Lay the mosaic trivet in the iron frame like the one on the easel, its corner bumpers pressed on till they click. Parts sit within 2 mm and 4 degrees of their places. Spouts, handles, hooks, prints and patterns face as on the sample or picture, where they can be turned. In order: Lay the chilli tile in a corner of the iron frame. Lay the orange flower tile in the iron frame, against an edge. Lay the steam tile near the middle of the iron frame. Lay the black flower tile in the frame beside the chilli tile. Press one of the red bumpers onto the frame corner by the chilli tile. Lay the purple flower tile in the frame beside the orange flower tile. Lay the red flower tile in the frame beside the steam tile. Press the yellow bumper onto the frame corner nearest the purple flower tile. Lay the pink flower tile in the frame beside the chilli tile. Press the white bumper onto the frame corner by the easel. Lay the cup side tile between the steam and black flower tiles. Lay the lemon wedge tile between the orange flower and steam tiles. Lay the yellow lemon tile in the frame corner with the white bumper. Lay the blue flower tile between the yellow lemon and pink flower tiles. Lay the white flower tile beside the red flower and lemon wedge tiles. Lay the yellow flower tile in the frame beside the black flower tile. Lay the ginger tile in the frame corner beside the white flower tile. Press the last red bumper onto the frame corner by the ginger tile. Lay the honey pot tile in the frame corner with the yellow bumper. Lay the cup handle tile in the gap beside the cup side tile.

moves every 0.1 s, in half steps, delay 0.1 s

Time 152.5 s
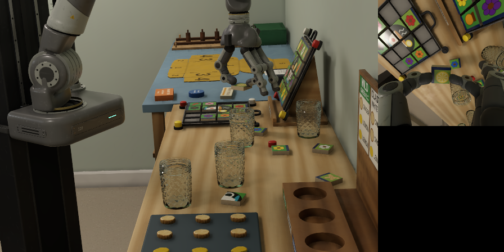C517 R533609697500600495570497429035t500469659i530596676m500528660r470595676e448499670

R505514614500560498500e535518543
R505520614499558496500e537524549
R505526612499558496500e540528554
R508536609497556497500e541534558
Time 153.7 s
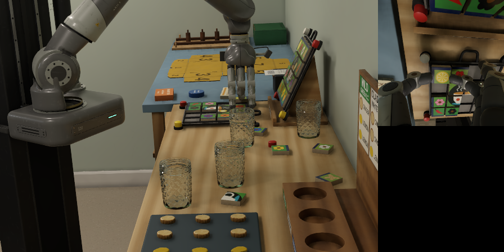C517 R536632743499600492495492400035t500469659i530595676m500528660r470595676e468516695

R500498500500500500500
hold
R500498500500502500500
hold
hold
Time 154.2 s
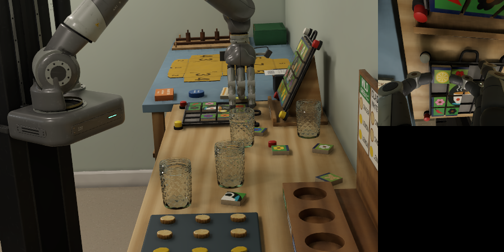C517 R536632743499600492494492400035t500469659i530595676m500528660r470595676e468516695

Ri500508496r500508496
Ri500511494r500511494
Ri500510494r500510494
Ri500510494r500510494
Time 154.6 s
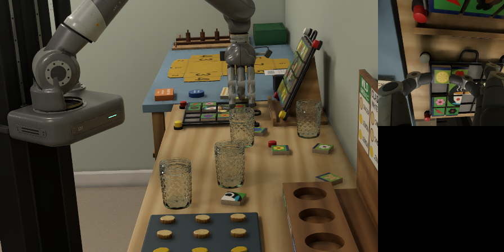C517 R536632743499600492494492400035t500469659i530606671m500528660r470605671e468516695

Ri500510493r500510494
Ri500510493r500510493
Ri500510493r500510493
Ri500509493r500509493
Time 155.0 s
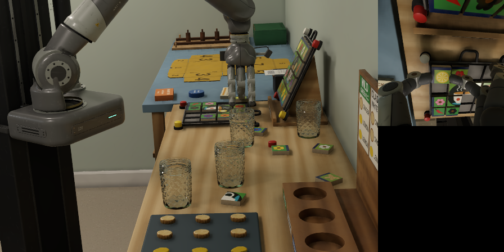C517 R536632743499600492494492400035t500469659i530617663m500528660r470617663e468516695

hold
hold
R494504499
R487510499
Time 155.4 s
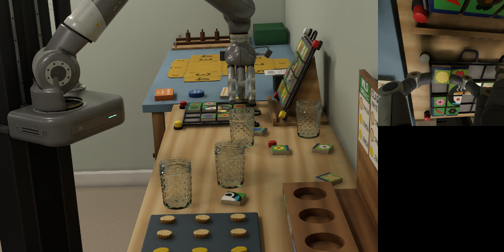C517 R536632743499600492494492400035t500469659i530623659m500528660r470622659e468516695

R490516500
R498516500
R500512500
hold
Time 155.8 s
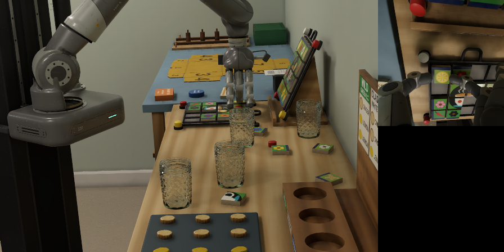C517 R535635743499600492494492400035t500469659i530623658m500528660r470622659e468516696

R500500498500500498500
hold
R500498500
Rt500509496i500502498m500485494r500503497
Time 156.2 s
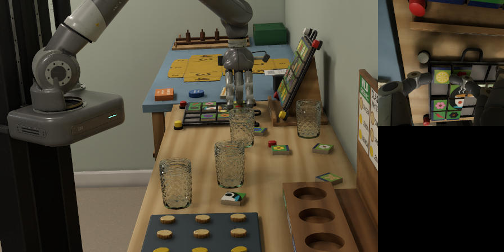C517 R535635743500600492494492400035t500469659i530623658m500528660r470622659e468516696

R500500500t500503499i500501499m500495498r500501499
Rt500499500i500500501m500501500r500499501
Rt500498500i500499501m500502500
Rt500496500m500504500r500499501
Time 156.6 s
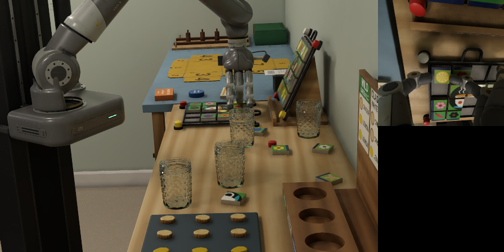C517 R535635743500600492494492401036t500469658i530623658m500528660r470623659e468516696

Rt500493500m500507500
Rt500495500i500501499m500505500r500501499
Ri500502499r500502498
hold
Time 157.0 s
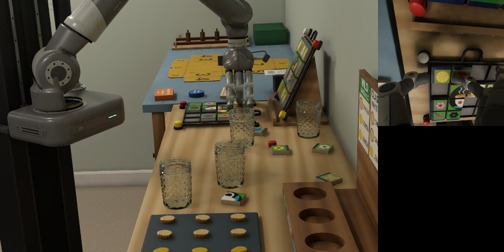C517 R535635743500600492494492401047t500463658i530625657m500534660r470624657e468516696

hold
R500496498
R500484498
R501470494500504500500
R502464475500518500500
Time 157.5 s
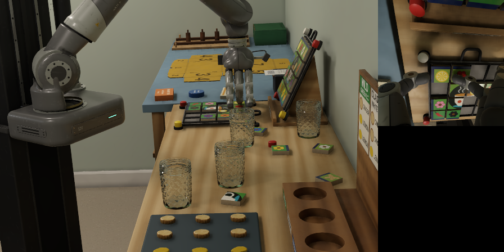C517 R535633743500600492494492401048t500463658i530624657m500534660r470624657e467515695

R506466449502532500500
R509476421501550498500
R512486400501564498500
R514494389504572499500
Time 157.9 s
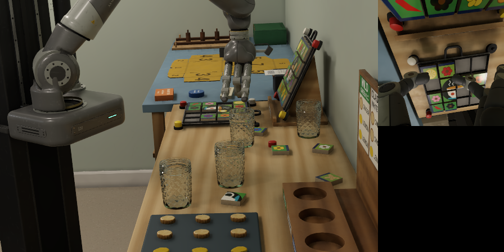C517 R536627730499600493464493407048t500463658i530624657m500534660r470624657e462510689

R515498385504574499500
R515500385502574500500
R513498388500574500500
R513500388500574500500
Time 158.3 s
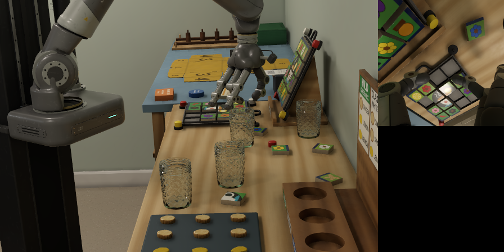C517 R540626705497600497419496441048t500463658i530624657m500534660r470624657e460507681

R513502388500572500500e504498466
R510508401500562502500
R509516420500552502500
R506522451500534500500
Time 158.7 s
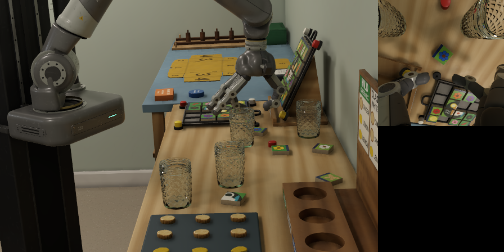C517 R542627682495600500401495489048t500463658i530624657m500534660r470624657e462507675

R504522474498516500500
R501514489498506500500
hold
hold
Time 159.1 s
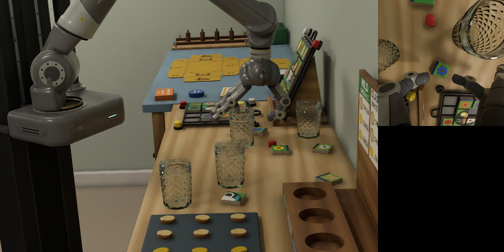C517 R543631677495600500400495501048t500463658i530624657m500534660r470624657e464508675

hold
hold
R498506500t500499502m500502503
R496516501
R496528501500502500500
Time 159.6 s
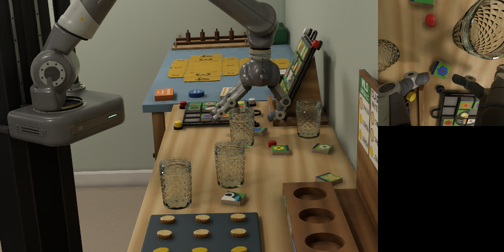C517 R543633677495600500400495501050t500462660i530624657m500536663r470624657e464509675

R498534500t500499501
R500528502e511510512
R500518502e506508515
R500510500e502504510
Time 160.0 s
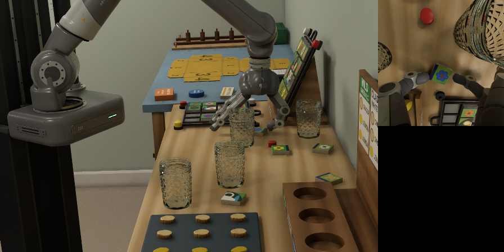C517 R543638677495600500400495502052t500461661i530624657m500536663r470624657e466511677

hold
hold
hold
Rt500505497m500496497
Rt500506497m500495497
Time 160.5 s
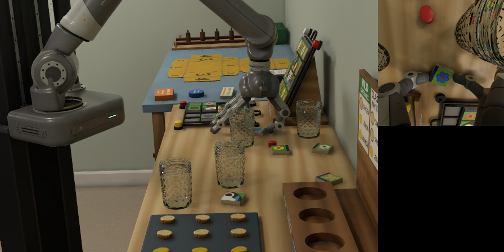C517 R543639677495600500400495502051t500462661i530624657m500536663r470624657e467511677

hold
Rt500502499m500497499
Rt500498502m500496499
Rt500499502i500498502m500494498r500496503
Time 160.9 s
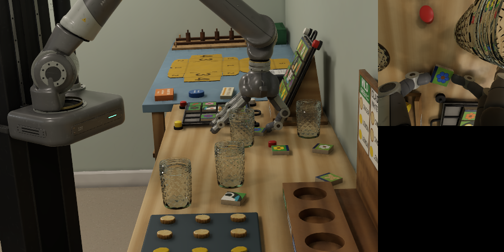C517 R543639677495600500400495502042t500466658i530624657m500532661r470624657e467511677

Rt500502500i500496503m500492498r500495505
Rt500505497i500496503r500495504
Ri500496503r500494505
Rt500505497i500494505
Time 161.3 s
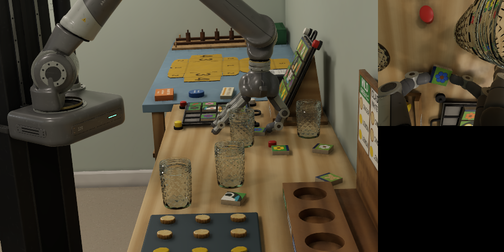C517 R543639677495600500400495502040t500466659i530620661m500529660r470619662e467511677

Rt500505498i500493505m500493498r500495504
Rt500506498i500493505m500492498r500495504
Ri500495503m500491497r500495503
Rt500507498i500496503m500490497
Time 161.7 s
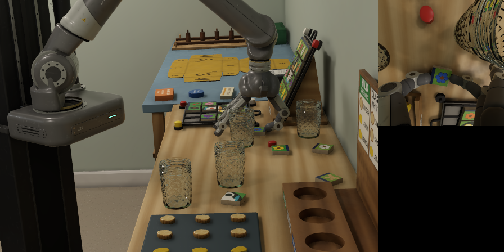C517 R543639677495600500400495502039t500466658i530613666m500529660r470613666e467511677

R498498500i500496503m500489496r500497502
R499484502t500508497i500496503m500488496r500496503
R498468507500496500500t500508497i500496502m500487496r500495503
R492456527500482500500t500509496i500497502m500488495
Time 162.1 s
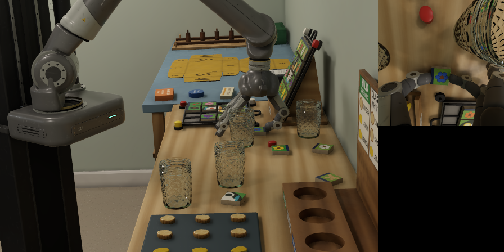C517 R542637678495600500400495502035t500468658i530608670m500527660r470608669e465510677

R484450551500464498500i500496502m500487494r500496502
R476458580500448498500t500510496i500496502m500486494r500496502
R469472600500434500500t500511496i500496502m500485494r500496502
R467484609498428500500i500496502m500484493r500496502
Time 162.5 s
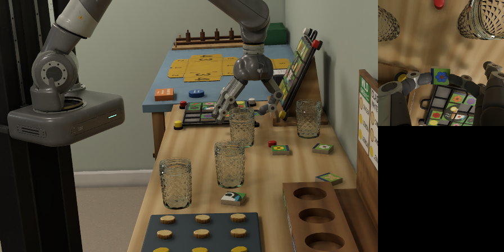C517 R538628691497600498405496470035t500468658i530603672m500526660r470603672e458505681

R468492613498426500500t500511495i500496502m500483492r500496502
R466496613500426502500
R466498611500426502500t500512494i500496502m500481491r500496502
R468500611499428502500
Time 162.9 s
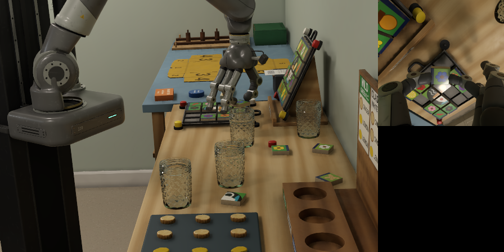C517 R531626716498600496436495423035t500468658i530599674m500527661r470599674e455504687

R468502611499430502500
R471508598499436502500i500498501r500498501
R475514580498446500500
R484520551500466500500
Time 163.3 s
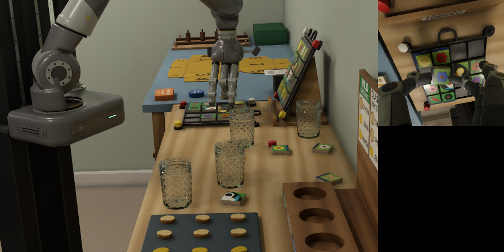C517 R524627738499600493482493402035t500468658i530596676m500527661r470596676e457507694

R492524527500484502500
R498516509502494501500
hold
hold
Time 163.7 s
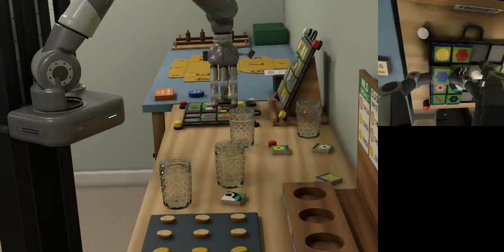C517 R523631744499600493495493400035t500468658i530596676m500527661r470596676e459509696

hold
hold
Ri500511494r500511494
hold
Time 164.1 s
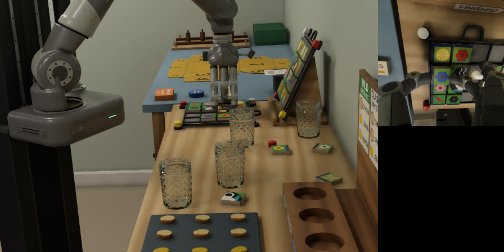C517 R523631744499600493494493400035t500468658i530598675m500527661r470598675e459509696

Ri500510494r500510494
Ri500510494r500510494
Ri500510493r500510493
Ri500510493r500510493
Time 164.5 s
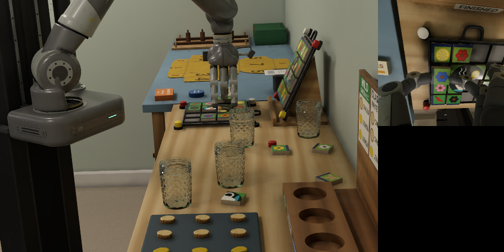C517 R523631744499600493494493400035t500468658i530612667m500527661r470612666e459509696

Ri500510493r500510493
R500500500498500499500i500508494
hold
hold
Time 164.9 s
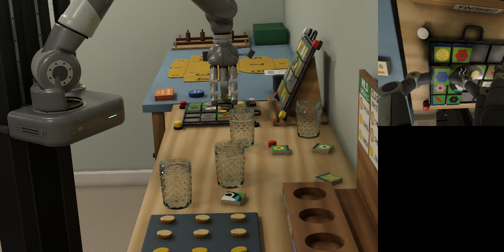C517 R523631744500600492494492400035t500468658i530622659m500527661r470622659e459509696

hold
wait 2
R500506498
R500514498498500500500
R500518498
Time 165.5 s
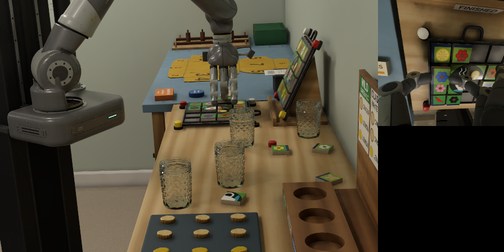C517 R523633743500600491494491401035t500468658i530623658m500527661r470622659e459509697

R500516500
R500510498
hold
hold
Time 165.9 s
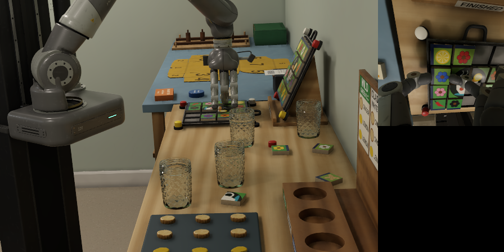C517 R523635743500600491494491401035t500469658i530623658m500527661r470622659e460510697

Rt500509496i500503498m500485493r500503497
Rt500503499i500501499m500495498r500501499
Rt500499500i500499501m500501500r500499500
Rt500498500m500502500
Rt500496500m500504500
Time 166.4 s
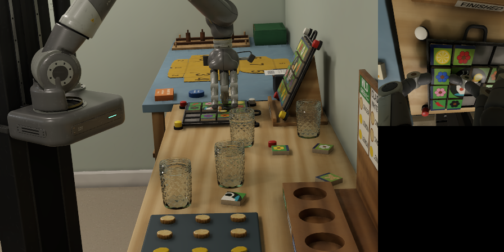C517 R523635743500600491494491401036t500468658i530623658m500527661r470622659e460510697

Rt500495500m500505500r500500501
R500500500t500495502i500501499m500506500r500501500
Rt500497500m500505499r500502499
Rt500499500
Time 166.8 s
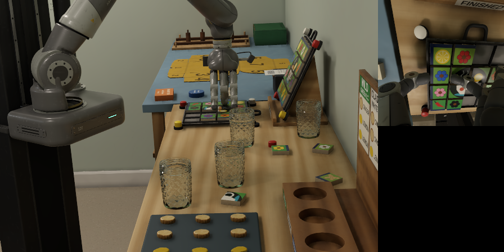C517 R523635743500600491494491401046t500463658i530623658m500533661r470623659e460510697

Ri500501499r500502498
R500496500
R500482500
R501464498m500499500
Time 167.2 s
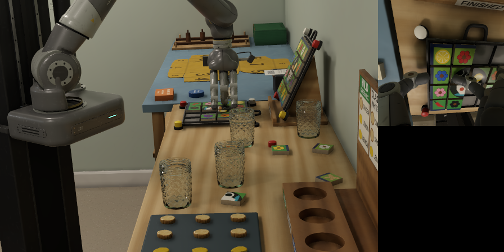C517 R523634743500600491494491401049t500463658i530624657m500535660r470624657e460510697

R507436486
R512414474500502498500
R521412453499506496500e471472466
R532424437497508495500
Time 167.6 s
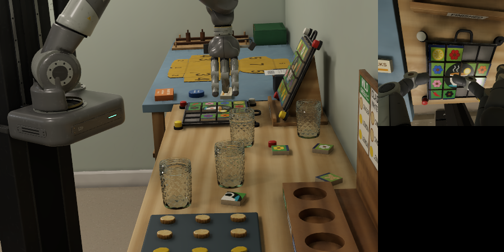C517 R525619739501600491493491401048t500463658i530624657m500534660r470625657e453504692

R542440422497510495500
R545454415496510493500
R546466410496512491500
R547474408496512491500
